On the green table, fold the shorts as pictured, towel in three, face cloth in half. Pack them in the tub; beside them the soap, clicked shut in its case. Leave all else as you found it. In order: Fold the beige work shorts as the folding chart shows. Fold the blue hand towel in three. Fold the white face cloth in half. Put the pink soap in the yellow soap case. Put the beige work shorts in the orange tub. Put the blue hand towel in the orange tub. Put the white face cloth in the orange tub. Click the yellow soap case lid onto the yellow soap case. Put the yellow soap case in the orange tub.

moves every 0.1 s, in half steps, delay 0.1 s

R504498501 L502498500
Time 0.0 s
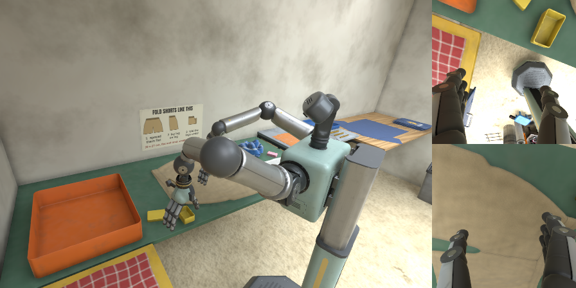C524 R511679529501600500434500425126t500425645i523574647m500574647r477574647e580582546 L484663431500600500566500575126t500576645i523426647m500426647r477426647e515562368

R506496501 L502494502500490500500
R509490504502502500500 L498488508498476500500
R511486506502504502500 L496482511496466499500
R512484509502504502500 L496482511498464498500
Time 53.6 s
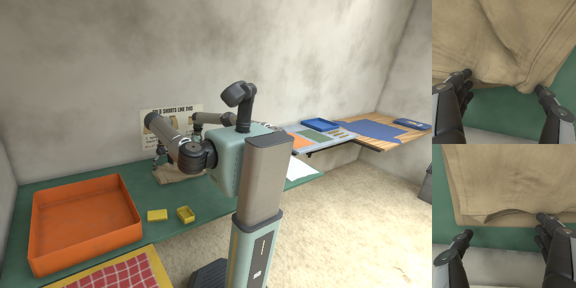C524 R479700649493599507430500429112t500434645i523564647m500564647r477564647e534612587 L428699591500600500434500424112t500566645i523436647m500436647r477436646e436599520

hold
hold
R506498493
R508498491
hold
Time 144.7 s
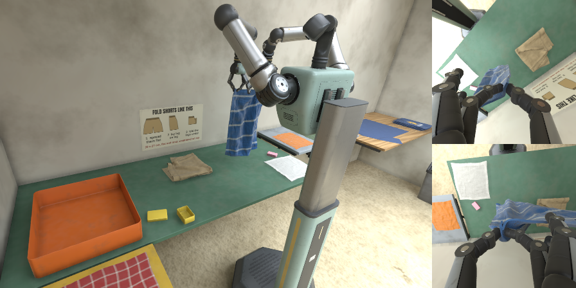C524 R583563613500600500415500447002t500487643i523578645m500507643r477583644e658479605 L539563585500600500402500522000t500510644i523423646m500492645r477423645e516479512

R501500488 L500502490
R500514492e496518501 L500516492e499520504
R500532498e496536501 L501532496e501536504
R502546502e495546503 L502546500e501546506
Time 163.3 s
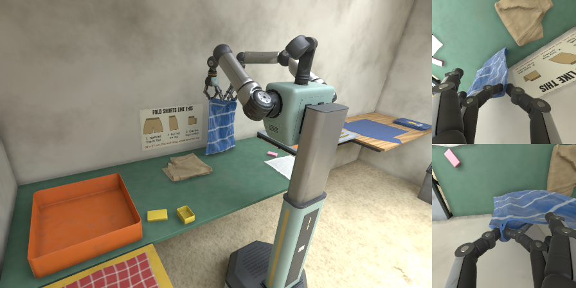C524 R546598669495600507416500446002t500487643i523578645m500507643r477583644e615519623 L502592641501600509401500511000t500510644i523423646m500493645r477423645e516517558

R512510480497500497500 L512510480491508502500
R509506488
R506500493498500500500 L504500493
hold
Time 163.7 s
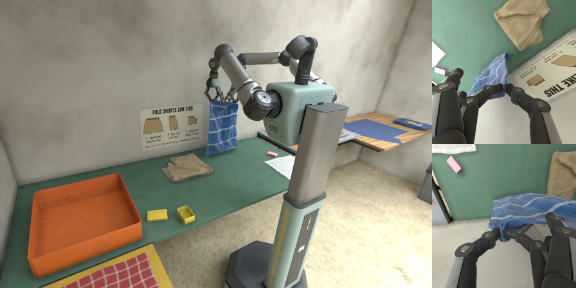C524 R548600666497600505416500446002t500487643i523578645m500507643r477583644e617519624 L504594638500600505401499516000t500510644i523423646m500493645r477423645e518516558

hold
hold
hold
hold
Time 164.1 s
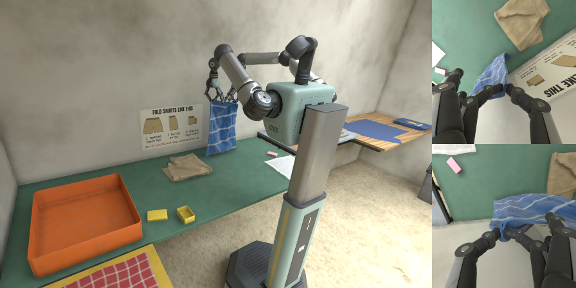C524 R548600666497600504416500446002t500487643i523578645m500507643r477583644e617519624 L504594638500600505401499516000t500510644i523423646m500493645r477423645e518516558

hold
hold
hold
B493500500
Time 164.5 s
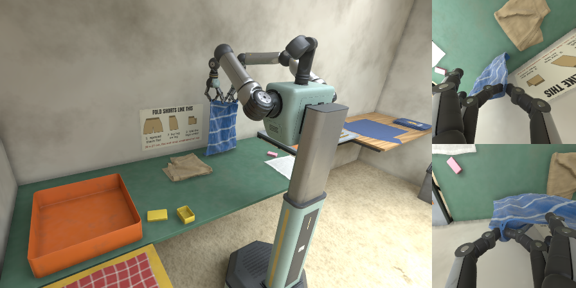C524 R548600666497600504416500446002t500487643i523578645m500507643r477583644e617519624 L504594638500600505401499516000t500510644i523423646m500492645r477423645e518516558

B479500500
B463500500
B452500500
R512488482 B449500500
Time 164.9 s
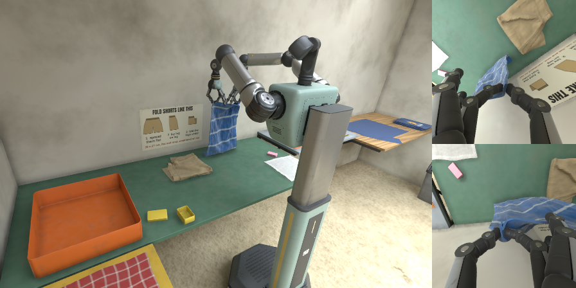C524 R553601658497600503416500446002t500487643i523578645m500507643r477583644e622518617 L509595631501600504401500516000t500510644i523423646m500493645r477423645e522516551

R506496489502500500500 B453500499
B465500499
B481500500
R490512518 L490512516
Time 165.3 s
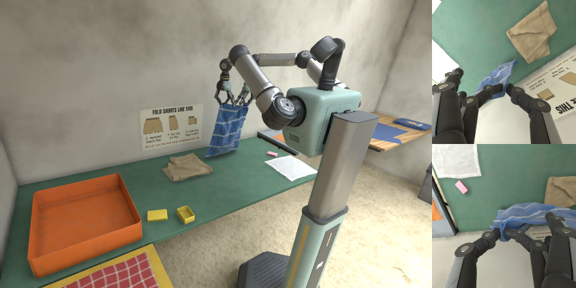C524 R565599639496600505416500446002t500487643i523578645m500507643r477583644e632519600 L522592611500600505401499516000t500510644i523423646m500492645r477423645e533517535

hold
hold
hold
hold
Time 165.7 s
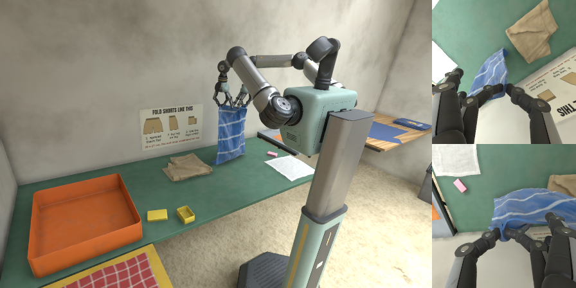C524 R563602643497600504416500446002t500487643i523578645m500507643r477583644e632520600 L519595616501600504401500516000t500510644i523423646m500492645r477423645e534517535

hold
hold
hold
hold
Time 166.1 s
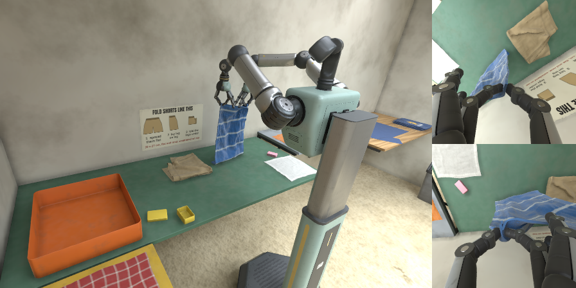C524 R564600641497600505416500446002t500487643i523578645m500507643r477583644e633519600 L521593613500600505401499516000t500510644i523423646m500493645r477423645e533516534

L500500500
hold
hold
hold
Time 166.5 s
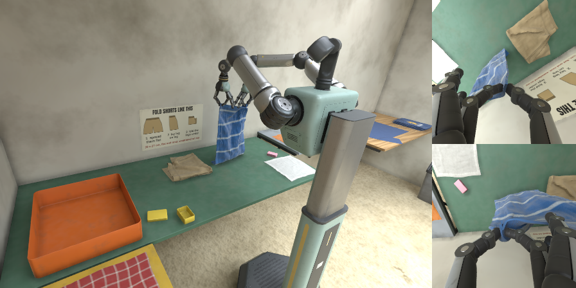C524 R564600642497600504416500446002t500487643i523578645m500507643r477583644e633519600 L520594614500600505401500516000t500510644i523423646m500493645r477423645e533516534

hold
hold
hold
hold
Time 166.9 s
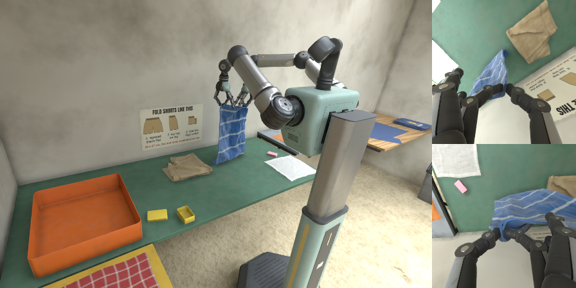C524 R564600641497600504416500446002t500487643i523578645m500507643r477583644e633519600 L520594614500600505401499516000t500510644i523423646m500493645r477423645e534516534

hold
R509508486 L509510486
R515524477 L515524477500502500500
R518536471498500500500 L517536469498502500500
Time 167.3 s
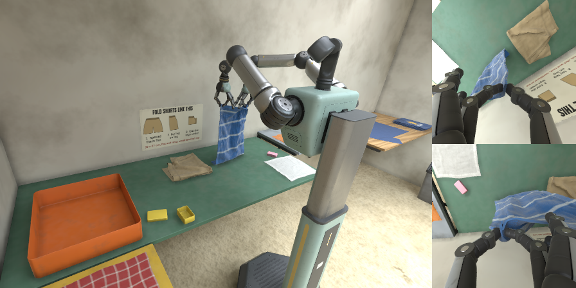C524 R565602640497600505416500446002t500487643i523578645m500507643r477583644e634519600 L521595612500600505401499516000t500510644i523423646m500493645r477423645e532516533

R521542468 L520542465498502502500
R524548462498500498500 L522546462498502502500
R525552458497500497500 L525550458498504500500
R525552458 L526552456498504500500
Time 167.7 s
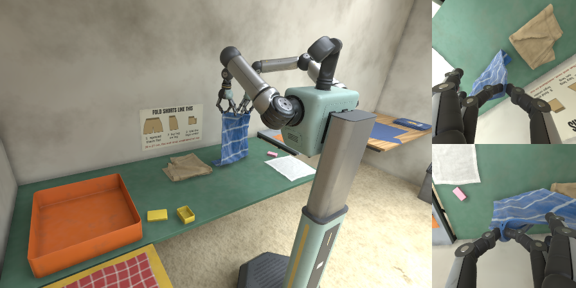C524 R569612633498600503416500446002t500487643i523578645m500507643r477583644e640521605 L525605605499600503402499518000t500510644i523423646m500493645r477423645e525518529

R525552458498500500500 L526552456496502499500
R525548460498500500500 L525548460496502499500
R522544464496500499500e508516512 L524544464
R520538472 L519536469498502502500
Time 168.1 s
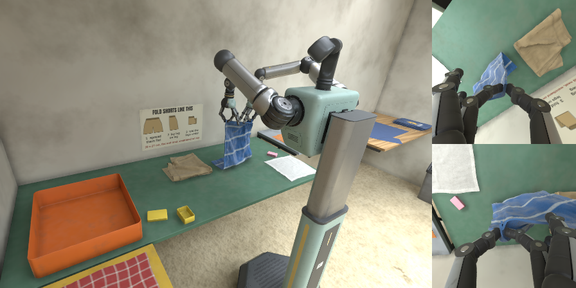C524 R574623624499600501415500447002t500487643i523578645m500507643r477583644e645526610 L531617596500600500402500520000t500510644i523423646m500493645r477423645e518522525

R515530477 L514528474
R509516486 L510516484500502500500
R504504493
hold
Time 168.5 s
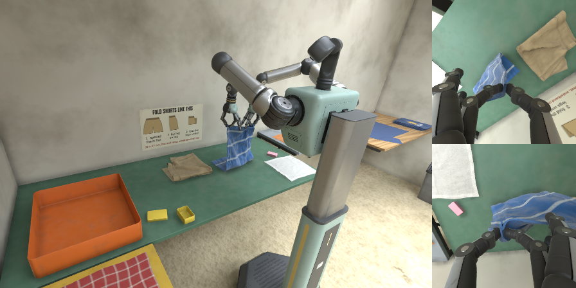C524 R577629621499600500415499447002t500487643i523578645m500507643r477583644e647528612 L533622592499600500402499521000t500510644i523423646m500492645r477423645e516524524

L500498498
hold
hold
hold
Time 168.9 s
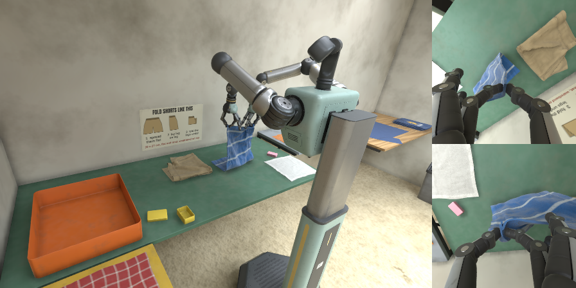C524 R577628620499600500415499447002t500487643i523578645m500507643r477583644e647528612 L533622592499600500402499521000t500510644i523423646m500492645r477423645e515524524

hold
hold
hold
hold
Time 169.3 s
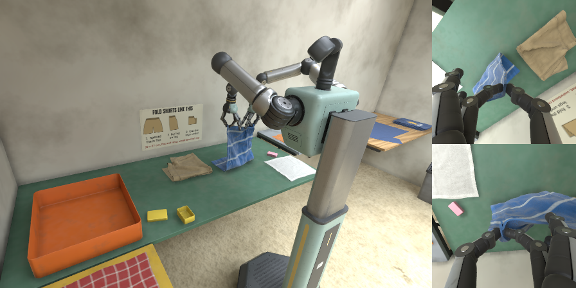C524 R577628620499600500415499447002t500487643i523578645m500507643r477583644e647528612 L533622592499600500402499521000t500510644i523423646m500493645r477423645e515524524

hold
hold
hold
hold
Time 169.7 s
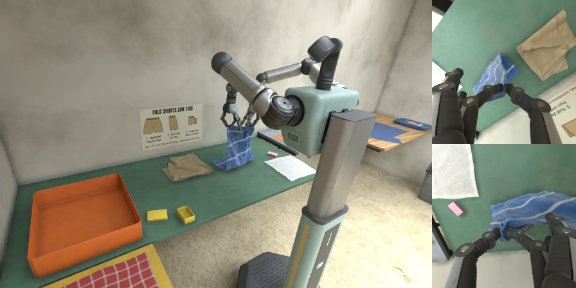C524 R577628620499600500415499447002t500487643i523578645m500507643r477583644e647528612 L533622592499600500402499521000t500510644i523423646m500493645r477423645e515524524

hold
hold
hold
hold
R508508491500498500500 L511508488500498500500
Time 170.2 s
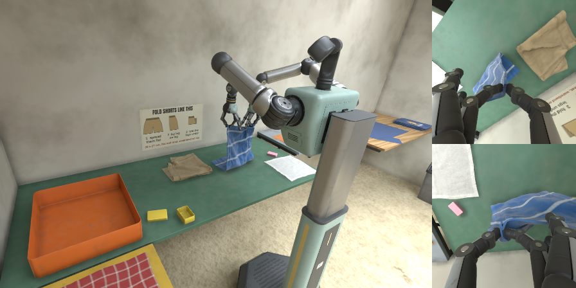C524 R577628620499600500415499447002t500487643i523578645m500507643r477583644e647528612 L533622592499600500402499521000t500510644i523423646m500493645r477423645e515524524

R516518483 L519518479
R521526478500496500500 L524524472500496500500e496508499
R524530474500496500500 L527526469
R529536471500496500500 L530532466500496500500
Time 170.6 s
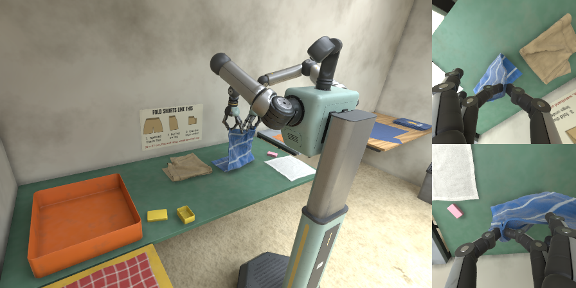C524 R580633617499600500417499445002t500487643i523578645m500507643r477583644e649530613 L537626588499600500402499519000t500510644i523423646m500493645r477423645e514525523

R529540471500496500500 L535536462500496500500
R529544467500494500500 L535540460500496500500
R532548466 L535544459500496500500
R535552462500496500500e504522509 L538548455500496498500
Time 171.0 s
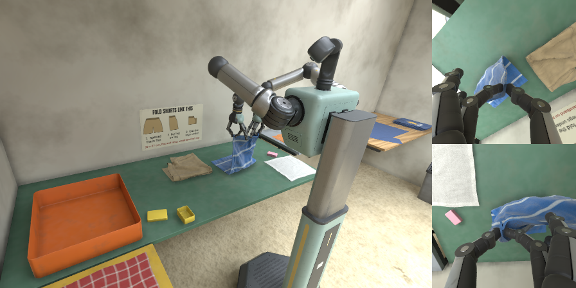C524 R586642611499600500419499442002t500487643i523578645m500507643r477583644e652534616 L544635581499600500401499516000t500510644i523423646m500493645r477423645e512529523

R535552462500496500500 L540550455500496498500
R535554462500496500500 L538550455500496500500
R535556460500496500500 L538552455500496500500e503528517
R535556462500496500500 L538552457500496500500
